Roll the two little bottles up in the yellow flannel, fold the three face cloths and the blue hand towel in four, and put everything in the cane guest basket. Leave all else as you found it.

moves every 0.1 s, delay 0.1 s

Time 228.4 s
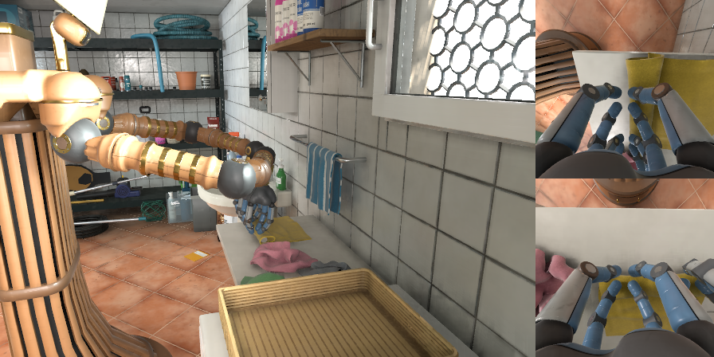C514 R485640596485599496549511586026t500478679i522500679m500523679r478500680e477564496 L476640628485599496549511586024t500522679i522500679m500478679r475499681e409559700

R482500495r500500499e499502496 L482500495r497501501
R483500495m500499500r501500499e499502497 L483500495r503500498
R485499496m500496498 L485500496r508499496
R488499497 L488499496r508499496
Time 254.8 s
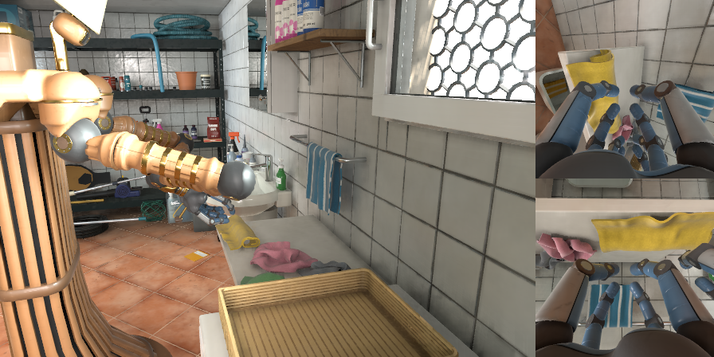C514 R460622589578559522522442579034t500473679i527500679m500527679r473500679e477566500 L452625621584549523515438577034t500527679i527500679m500473679r473500679e395574707

hold
R500499499t500497500i503500500m500504500r497500500 L500499500t500503500i503500500m500497500r498500500
R505498499499500502500t500491500i509500500m500509500r491500500 L503497503500500501500t500509500i508500500m500492500r492500500
R510498498498500504500t500487500i513500500m500514500r487500500 L506495506500500502500t500514500i514500500m500486500r487500500
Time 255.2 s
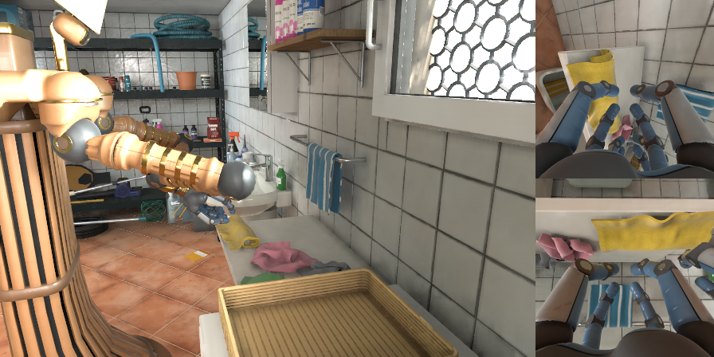C514 R461622589577559522522443579038t500471679i528500678m500528678r472500679e477566500 L452625621584549523515438577037t500528679i528500679m500472679r472500679e395574707

R516497497498500506500e501487477 L510493509499500503500i511500500
R520496497498500508500e500485473 L512493512499500504500m500493500
R519496498497500511500e498489473 L513493511498500508500t500501500
R516497500497500513500e498490476 L513494508497500511500
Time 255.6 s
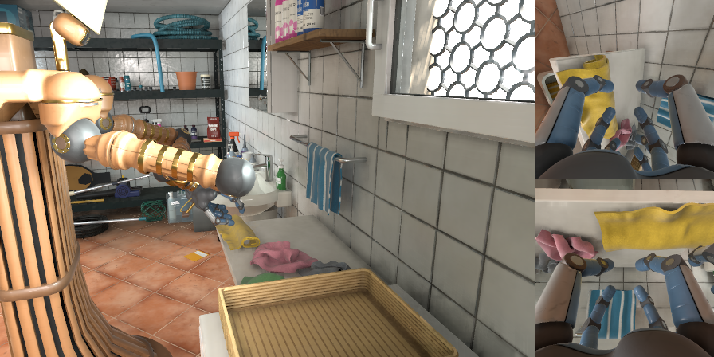C514 R469621588569570519529450581062t500460679i540500679m500541679r460500679e477561489 L458622626580556522520441578062t500541679i540500679m500460679r460500679e391567713

R515497501497500514500 L512495506496500514500r499500500
R514498501496500514500 L511495505496500516500
R513500502496500515500 L511496505496500516500
R513501502497500515500 L511497504495500516500
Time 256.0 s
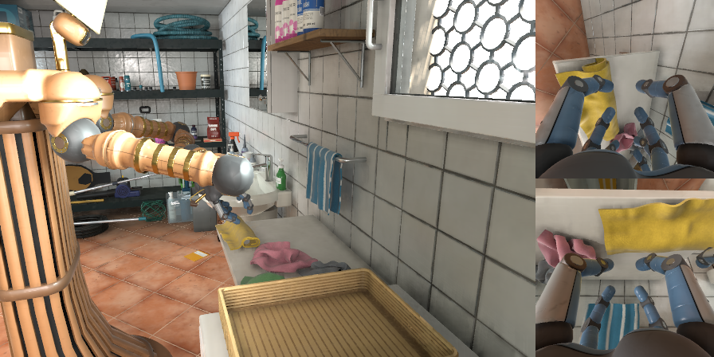C514 R474621589555582514538460584062t500460679i540500679m500541679r460500679e476558484 L462621629567572519531450581062t500541679i540500679m500459679r459500679e390562715

R511502502497500515500 L510498504495500516500
R510502502496500515500e501496498 L509499503495500516500
R509504501496499515500 L508502502495500517500
R508505501497499514500 L507503503496500516500
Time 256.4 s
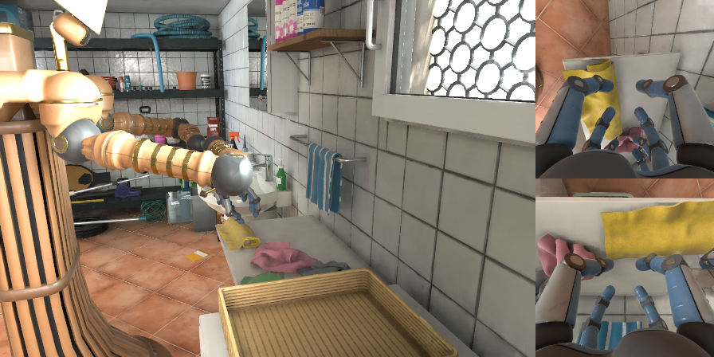C514 R479623590534594509545475586062t500460679i540500679m500541679r460500679e476557482 L466622630547587513541465584061t500541679i540500679m500459679r459500679e391556716

R506505501498500512500 L505503502496500514500
R503504501497500511500 L504503501497500512500
R501503501498500508500 L502502500498500509500
R500502500499500505500 L500501500498500506500
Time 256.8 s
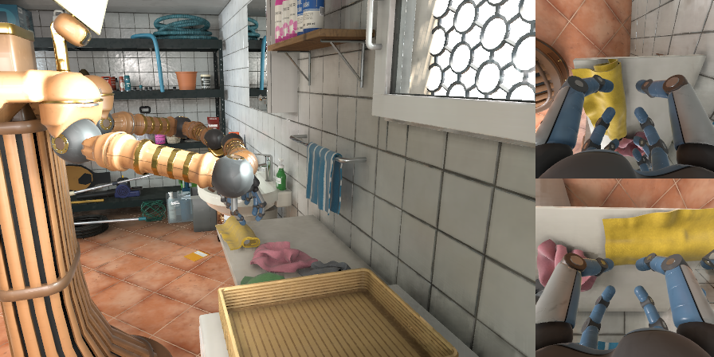C514 R481626590515599505549488587062t500460679i540500679m500541679r460500679e476559483 L468624631527596508547480586061t500541679i540500679m500459679r459500679e395554714

L500500500
hold
hold
hold
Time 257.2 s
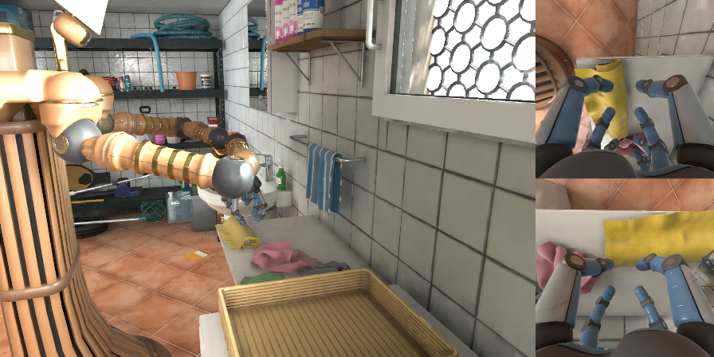C514 R481626590513599504549490587062t500460679i540500679m500541679r460500679e476559483 L468624631524597507547482586061t500541679i540500679m500459679r459500679e395555713

R500502500t500494500i506500500m500506500r494500500 L499502500t500506500i506500500m500494500r495500500
R500504500499499500500t500488500i512500500m500511500r488500500 L499505500500499500500t500511500i511500500m500489500r489500500
R499505499499499501500t500484500i516500500m500516500r484500500 L499507499500498500500t500516500i516500500m500484500r484500500
R499506499500499501500t500483500i518500500m500518500r482500500 L499509499499498501500t500517500i518500500m500482500r482500500
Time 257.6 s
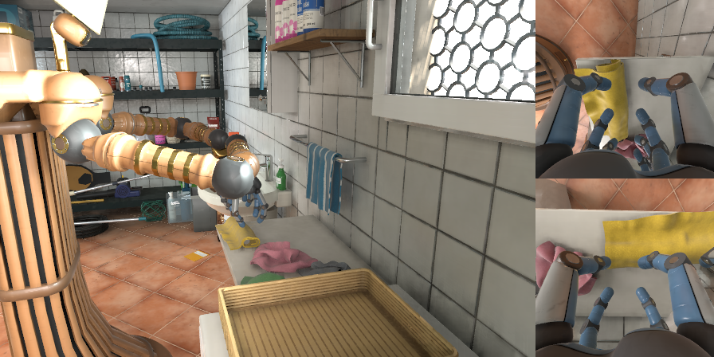C514 R481627590513599504548491587078t500451679i548500679m500548679r452500679e476560484 L468626631524597507547482587077t500549679i548500679m500452679r452500679e394555713

R500509500500498501500t500487500i514500500m500514500r486500500 L499511499499498501500t500513500i514500500m500486500r486500500
R500510500499498501500 L499512499499497501500i509500500
R499510500499498500500e500502502 L500513500499497501500m500496500
R500510500500498500500 L501512500499497500500
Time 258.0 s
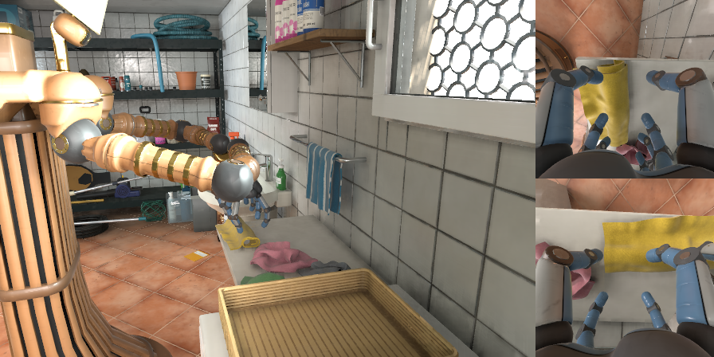C514 R481632591511599503546492589110t500435679i564500679m500564679r436500679e476562484 L468632631522597506543484589108t500564679i564500679m500436679r436500679e394560712

R500510500500498501500 L501512500499498500500
R500511500500498501500 L500513500499498501500
R500512500 L501513500
R500513500 L502513499
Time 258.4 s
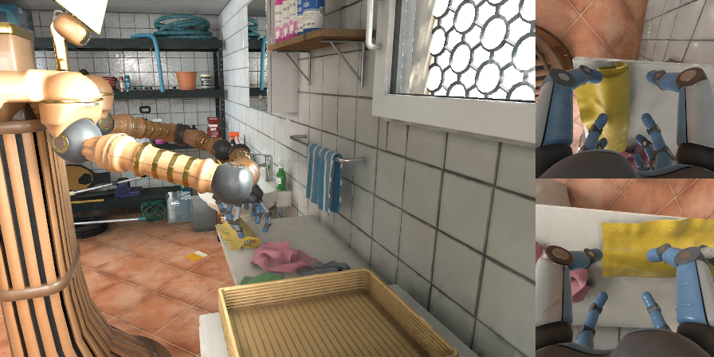C514 R481637591510599503543493590110t500435679i564500679m500565679r436500679e475564484 L469638631521598506540486590109t500564679i565500679m500436679r436500679e394564712

R500513500 L502512499e502505497
R501513500 L501512500e502504497
R501511500 L502511500
R500510500 L502510500
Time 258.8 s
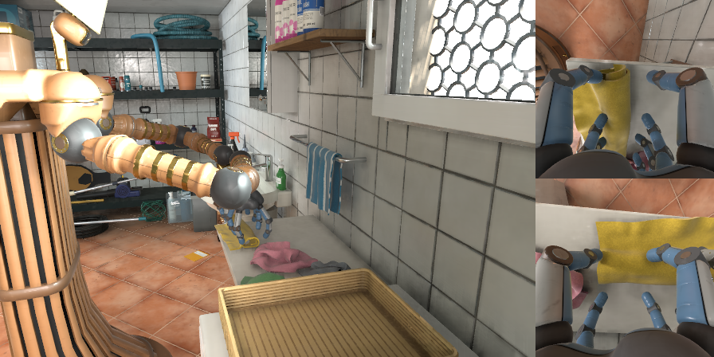C514 R482643591510599503543493590110t500435679i564500679m500565679r436500679e474567485 L470643631521598506540486590109t500564679i565500679m500435679r436500679e394565711

R500509500 L502508500
R500507500 L501508500
R501505500 L501509501
R501505500 L502509501
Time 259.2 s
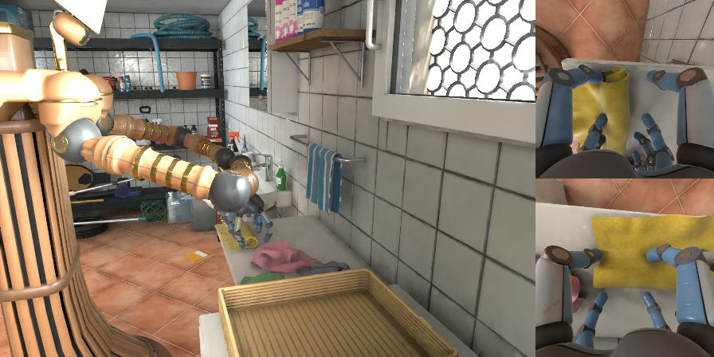C514 R482646591510599503543493590110t500435679i564500678m500565679r436500679e474569485 L470645631520598505541487590109t500564679i564500678m500436678r436500679e395567710

Ri501500501 L502510501
R501504500 Li501500502
Re501498503
Li502499503m500499502
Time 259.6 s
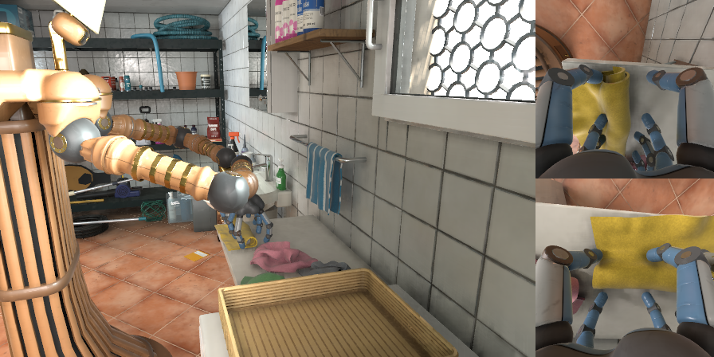C514 R482647591509600504543493590110t500435679i564500678m500565679r436500679e474570485 L470645631518598505541488590109t500564679i564501677m500436678r436500679e395567710

hold
hold
R500499500499500499500t500505500i495500501m500495500r505500500 L501505501t500494500i496499501m500505501r505500500
R500495500t500511500i489500500m500489500r511500500 L501501500501500498500t500489500i490500501m500510501r511500500
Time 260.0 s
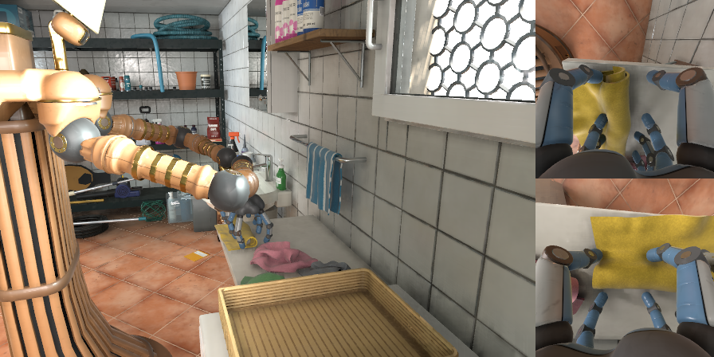C514 R482646591508600503543494590109t500436679i564500679m500564679r436500679e474569485 L470645631518598505541488590107t500563679i564500679m500436679r437500679e395567710

R498495500499500501500t500512500i488500500m500488500r512500500 L500501499499500501500t500489500i488500500m500512500r512500500
R496496500499500503500t500504499i493500499m500494499r506500499 L498501498498500505500t500495499i493500499m500508499r507500499
R496499500498500504500t500511497i483500496m500483496r517500496 L496501498498500508500t500498500i499499500m501502500r501500500
R496501500498500505500t500518495i474500492m500474492r526500492 L495502497498500509500t500498500i499499500m501502500r502500500
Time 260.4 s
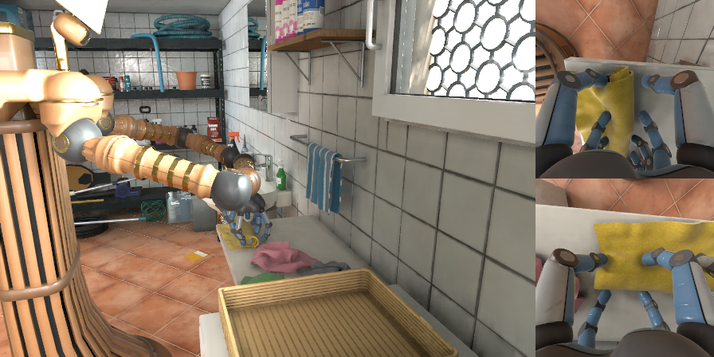C514 R482645591505600502544496590088t500446678i554500678m500553678r447500678e474568486 L470645631511599503542493590088t500553679i554501678m499446678r447500678e396567709

R496503500498500506500t500518495i475500492m500475492r525500492 L496503497497500510500t500491498i489499498m501512498r512500498
R496503500498500505500t500511498i485500496m500486496r514500496 L497503497497500509500t500499500i499500500m500502500r501500500
R498503500t500504501i494502500m502495500r502500501 L498503498i500500501m500500501
R498503499500500501500t500500502i499502502m502500502r497499503 L498503499500500502500r495500501
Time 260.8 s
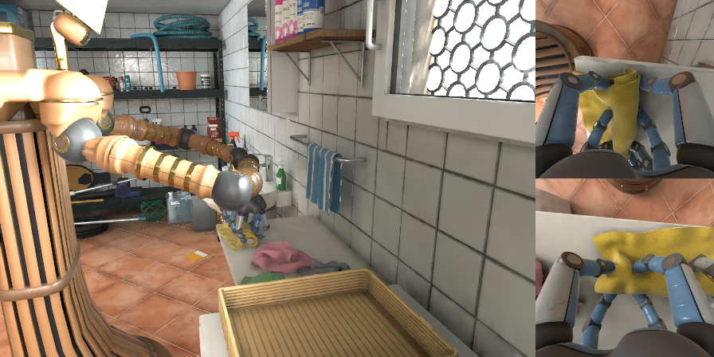C514 R480647592497600499544503590053t500462675i535498674m497535674r468501672e475569489 L469647629498600499542502591078t500549678i550500678m500451678r452500678e399568707

R498503499t500499502i501502502m503501502r497499503
Ri502502502m503501502r496498503 Lm500498500
Rt500499502i502502502m503502502r497498503
Rt500499501r497498502
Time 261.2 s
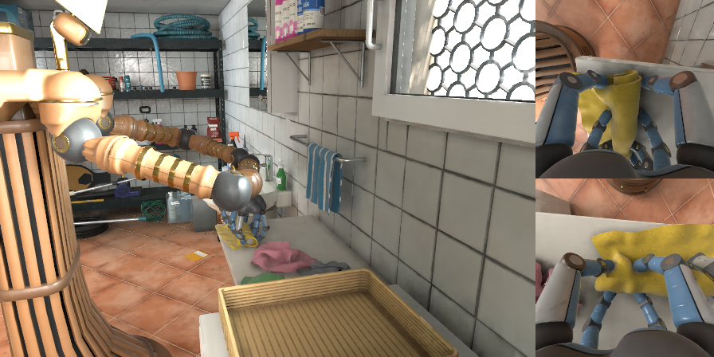C514 R480647591497600499544503590057t500461677i538498677m498537677r463501677e474570489 L468647629496600499542503591083t500551679i552500679m500448679r449500679e400568706

Ri501502501
Rm502501501 Lm501499500
Rt500501500i499502500m502500501r501499500 Lt500498500i498500500m500501500r501500500
Rt500504499i495502499m502495499r505499499 Lt500492500i492500500m500507500r507500500
Rt500505499i493502498m502494498r506499498 L499500499t500488500i488500500m500512500r511500500
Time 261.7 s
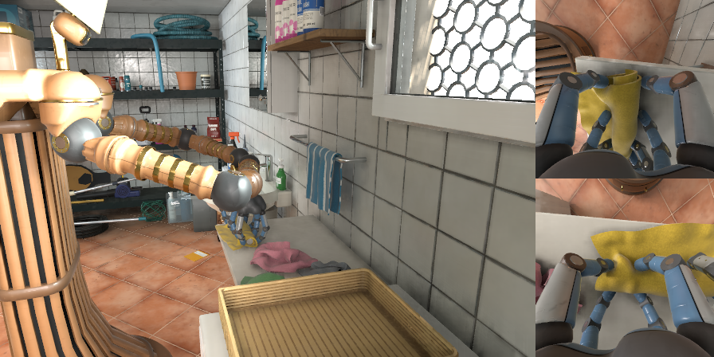C514 R480647591497600499544503590059t500460678i539498678m498538678r462501678e474570489 L468647629496600499542503591083t500551679i551500679m500448679r449500679e400568706

Rm502494498r506499498 L499500498t500488500i488500500m500512500r511500500
Rt500504499i494501498m502494498r506499498 Lt500495500i489500500m500512500r511500500
Rr505499499 L500500498t500495500i494500500m500506500r505500500
Ri494501498m502494499 L500500498t500496500i495500500m500506500r505500500
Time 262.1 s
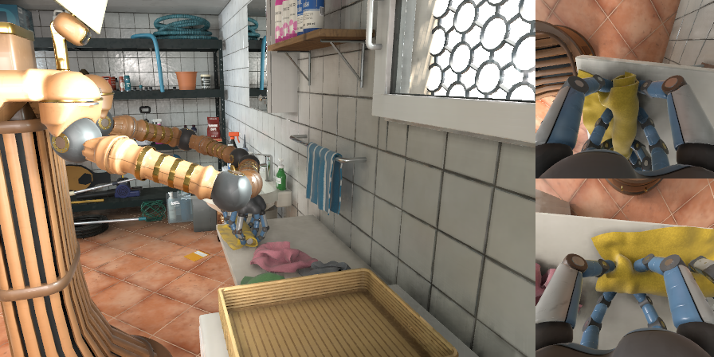C514 R480647592497600499544503590054t500463678i537499677m498537677r465501677e474570489 L468647629496600499542503591061t500539679i540500680m500458679r459500679e400568706

Lt500496499i494500498m500506498r504499499
Rt500504499i493502498m502494498 Lt500493497i489500496m499511496r510499496
Rm502494498r505499499 Lt500492497i487501495m499512495r511499496
Li489501496
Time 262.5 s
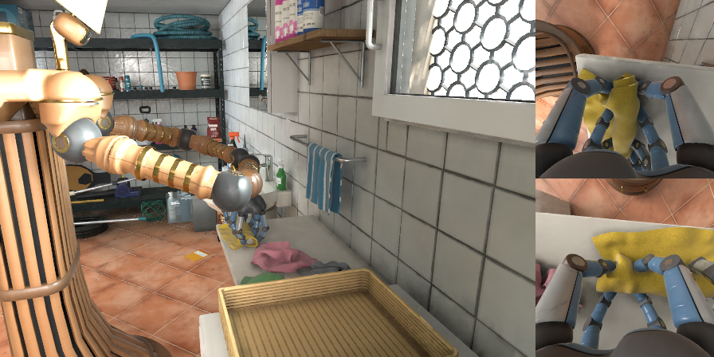C514 R480647592497600499544503590053t500464678i536498677m498536677r465501677e474570489 L468647628496600499542503591054t500536679i536499679m501462679r463501678e400568705

Rm502493498
Rt500504499 L499500500m499510497
Rr505498498
hold
Ri493502498r506498498
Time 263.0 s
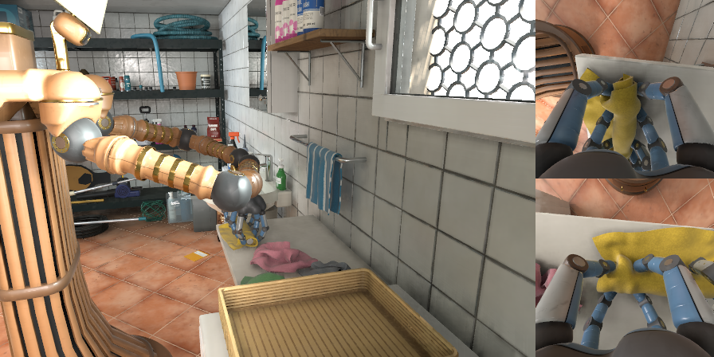C514 R480647592497600499544503590053t500464678i536498677m498536678r466502677e474570489 L468647628496600499542503591052t500534678i533498678m501463679r465501678e400568705

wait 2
R500499499 L499498500
R500496499 L499495500
R499492499 L499491500
R499488499t500504499i492502498 L499487499r508499497e503492501
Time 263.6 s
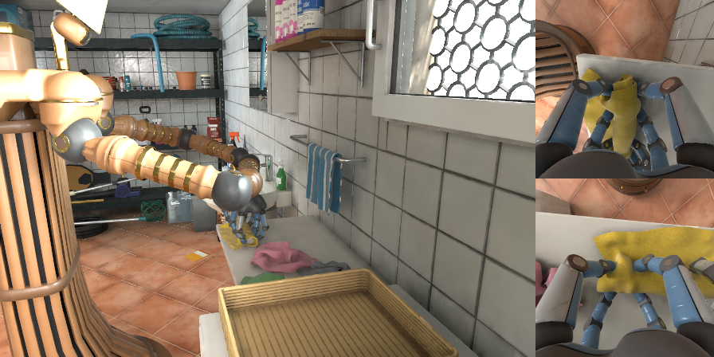C514 R480646592497600499544503590053t500464678i536499678m498536678r466502677e474569489 L468646629496600499542502591051t500534678i533498678m501463679r465501678e400567706

R499485499e503490502 L499485499e503490502
R499483499m502492498 L499483499
R499483500t500505498 L499482500
R499484500r506498498 L499483500
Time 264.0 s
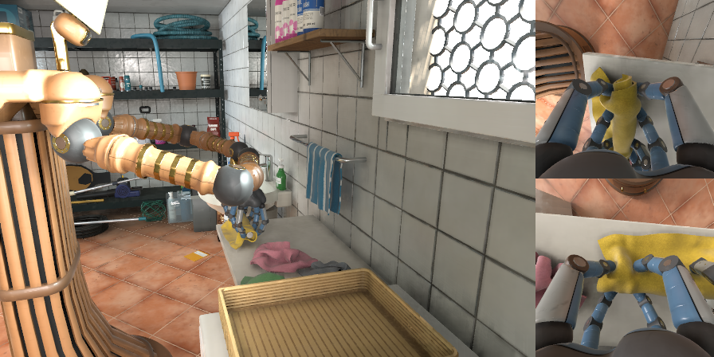C514 R480639592497600499544502590052t500464678i536498678m497536678r466502678e476565488 L468639628497600499542502591051t500534678i533498678m501464679r465502678e401563707

R499483499i492502497 L499483500
R499483499 L499483499
R500485499 L499485499
R499487500 L499487500
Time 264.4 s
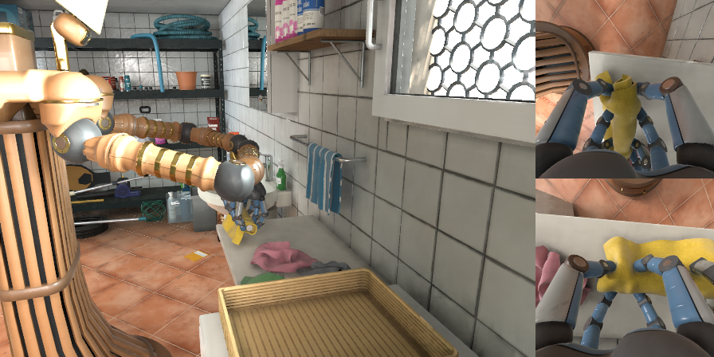C514 R480633592497600499544502590051t500465678i536498678m497536678r466502678e476563488 L468633628497600499542502591051t500534678i532498678m501464679r465502678e401561707

R499490500 L499490500
R499493499 L499493500
R499496499 L499496500
hold
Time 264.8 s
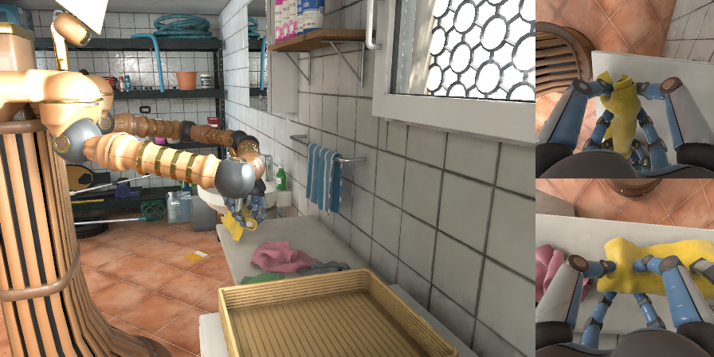C514 R480629592497600499544502590051t500465678i536498678m497536678r466502678e477561488 L468629628497600499542502591051t500534678i532498678m501464679r465502678e402559707

hold
R500498499 L499498499
R500491498e501494500 L500491498
R500483496e502489499 L500483496
R501474493e502486496 L501474493e508486496
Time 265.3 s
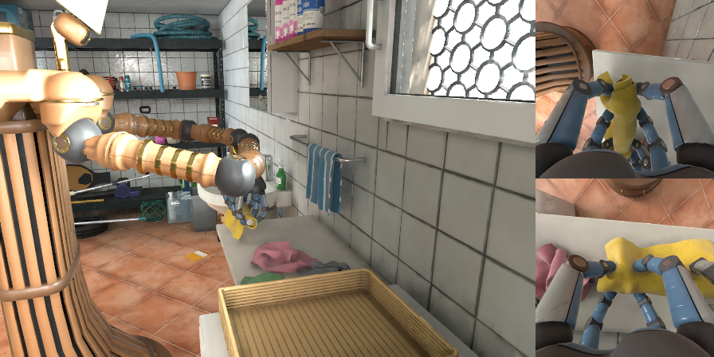C514 R480626591497600499544503590051t500465678i536498678m497536678r466502678e477560488 L469626628496600499542503591051t500534678i532498678m501464679r465502678e402558707

R503468490e501484494 L503468490e511482495
R504466486e501483490 L504465486e513481491
R505469482e499485487 L505468483e516484488
R507473479m503492497e498487484 L507473480e518488484
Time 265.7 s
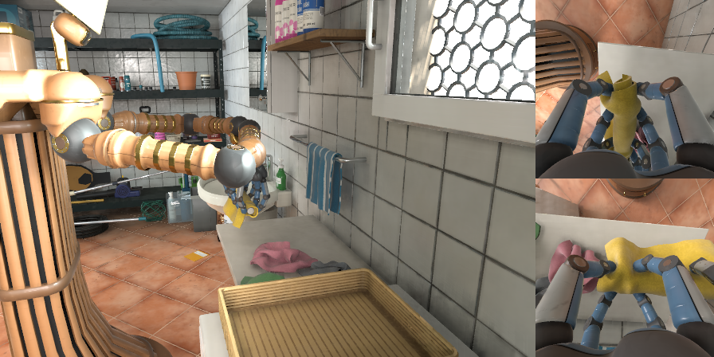C514 R482611585497600499544502590051t500465678i535498678m497536678r466502678e477551482 L471611622497600499542502591051t500534678i532498678m501464679r465502678e408548704

R507479476499501500500e496490481 L509479476e520489482
R509482471e494492477 L510483471500501500500e522490479
R510484466500501500500e492493473 L512484467e524491474
R511486462e490491469 L513485463500501500500e525493470
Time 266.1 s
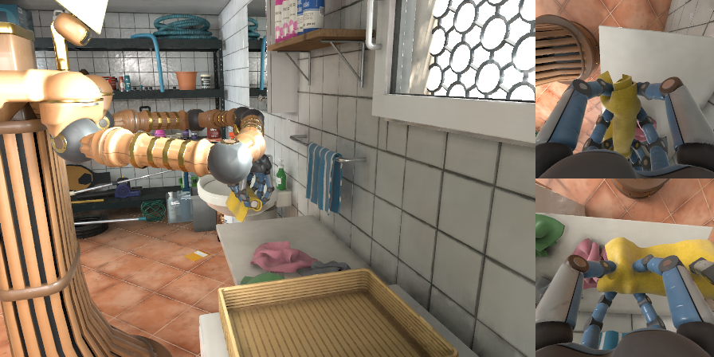C514 R487603573497600499545502589051t500465678i535498678m497536678r466502678e474546471 L476603610496600499543502590051t500534678i532498678m501464679r465502678e417543694

R512487460500501500500e488477467 L514487461e525493468
R513490460e487476466 L514490460500501499500e523495467
R512493461499501501500e486488469 L514493461e523497464
R512496462499502501500 L513497463500501499500e520497466
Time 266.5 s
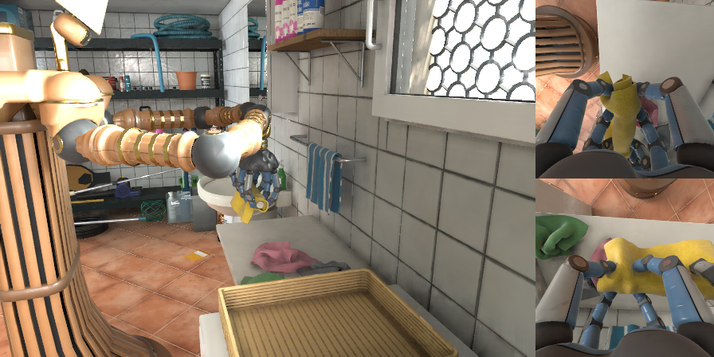C514 R492599555497600499546502589051t500465678i535498678m497535678r466502678e468539455 L482599592496600500545502590051t500534678i532498678m502464679r466502678e428540679

R512497463 L512499464e517499468
R511498464 L512499464499501499500e516499467
R511498464 L512498465
R511499464 L512499465
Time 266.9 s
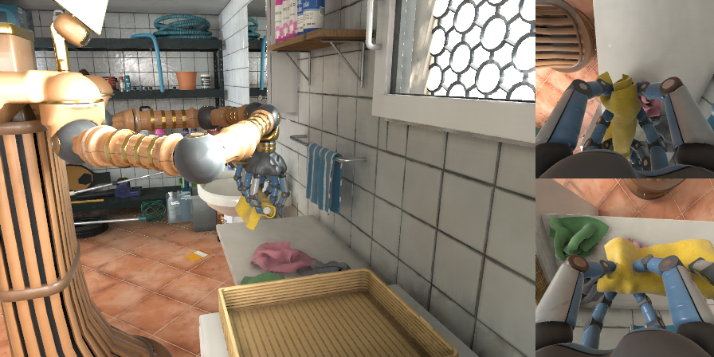C514 R498599540496600499547503588051t500465678i535498678m497535678r466502678e462539446 L488599577496600499546502589051t500534678i532498678m501464679r466502678e434539668

R511499463499501499500 L512499464
R511499463e484500479 L512499464e512498461
R511499463e484499481 L512499464500501499500e511497461
R511498463499501500500e484500482 L512499464e510499460
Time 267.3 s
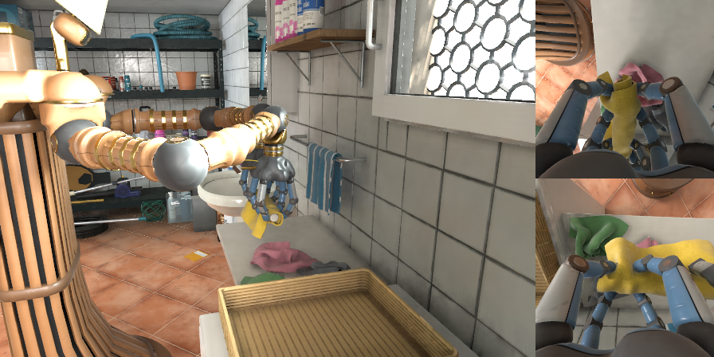C514 R503599524497600499548503588051t500465678i535498678m497536678r466502678e455540436 L494599561496600500546502589051t500534678i532498678m501464679r466502678e440539651

R511498464e485501483 L512499464e508500460
R510498468e488501487 L510498468499500499500e506499464
R508499473e491501491 L508499474e504500469
R505498481e493501493 L506499482e502500476
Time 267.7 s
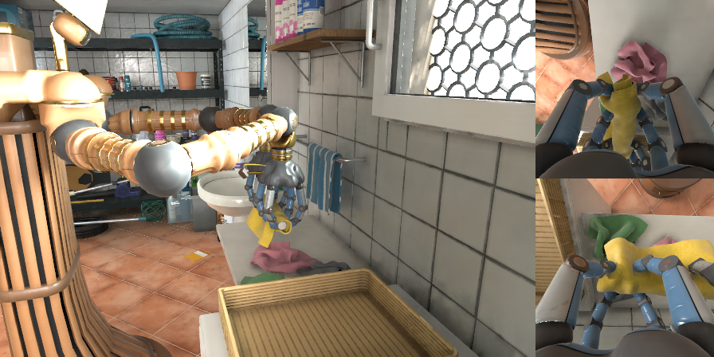C514 R509599507497600499548503587051t500465678i535498678m497535678r466502678e447539427 L500599544496600499547502588050t500534678i532498678m501464679r466502678e443537631

R503499488500501499500e496501496 L503499489500501499500t500495498e502501483
R501499495 L501498496e500501491
R499498499 L499499500e500501495
Le500500497
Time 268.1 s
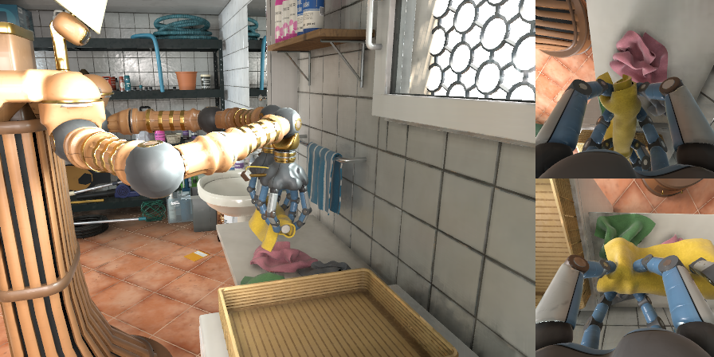C514 R510599504497600499549502587051t500465678i535498678m497535678r466502678e445539425 L501599541496600500548502588050t500534678i532498678m501464679r466502678e444537627

hold
hold
hold
hold
B500498500
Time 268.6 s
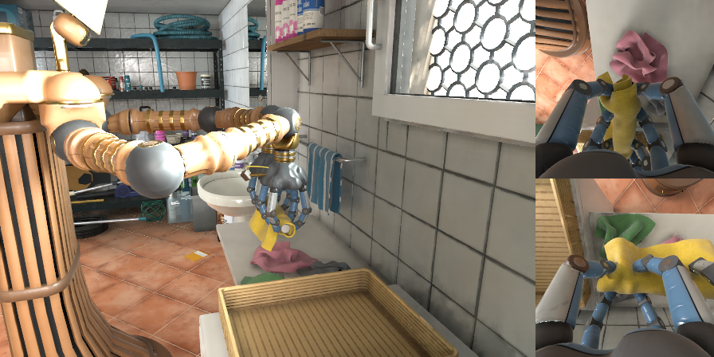C514 R510599503497600499549502587051t500465678i535498678m497535678r466502678e445540425 L501599541497600500548502588050t500534678i532498678m501464679r466502678e444537627

B500497500
B499496500
B499495500
B499494500
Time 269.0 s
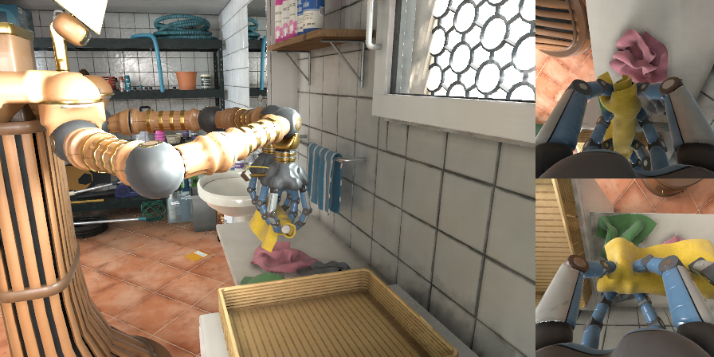C514 R510599502497600499549503587051t500465678i535498678m497535678r466502678e445540424 L501599540497600499548502588050t500534678i532498678m501464679r466502678e444537626

B499494500
B499493500
B499492500
B499491500
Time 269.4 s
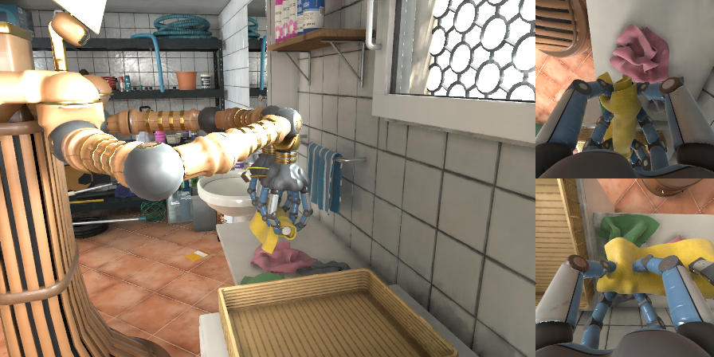C514 R511599499497600499549503587051t500465678i535498678m497536678r466502678e446540420 L502599537497600499548502588050t500534678i532498678m501464679r466502678e444537622

B499491500
B499490500
B499490500
B499490501
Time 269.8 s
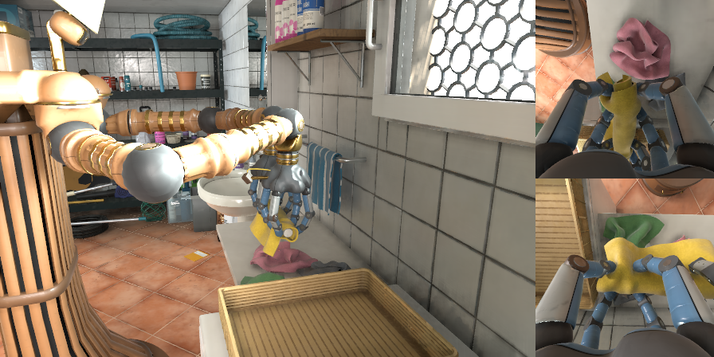C514 R511599496497600499549503587051t500465678i535498678m497535678r466502678e446540417 L502599533497600499548502588050t500534678i532498678m501464679r466502678e445537619

B498489501
B498489500
B499490500
B499490500
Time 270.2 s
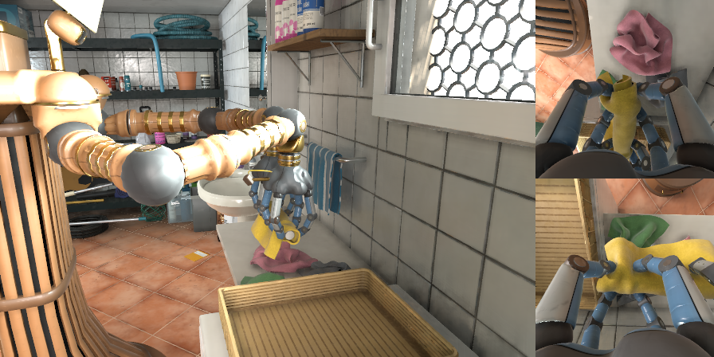C514 R512599491497600499549503587051t500465678i535498678m497535678r466502678e448540412 L503599528497600499548502588050t500534678i532498678m501464679r466502678e446537614

B499490500
B499491500
B499492500
B499493500
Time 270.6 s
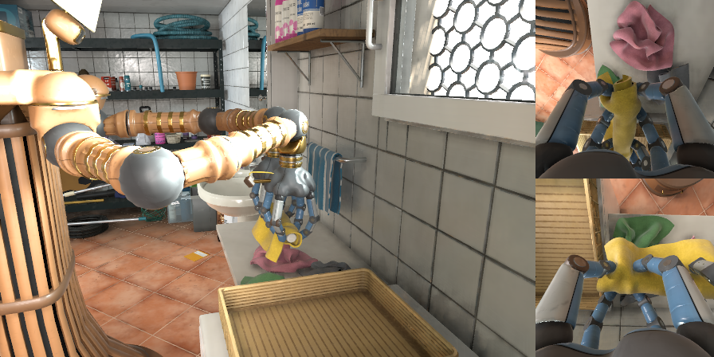C514 R513599487497600499549503587051t500465678i535498678m497535678r466502678e448540408 L504599524497600499548502588050t500534678i532498678m501464679r466502678e447537610

B499493500
B499494500
B499495500
B499496500
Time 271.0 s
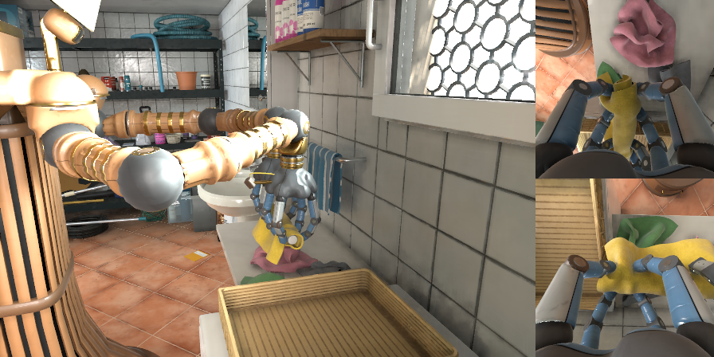C514 R514599484497600499549503587051t500465678i535498678m497536678r466502678e449540406 L505599521497600499548502588050t500534678i532498678m501464679r466502678e447537608

B500496500
hold
hold
B500500500
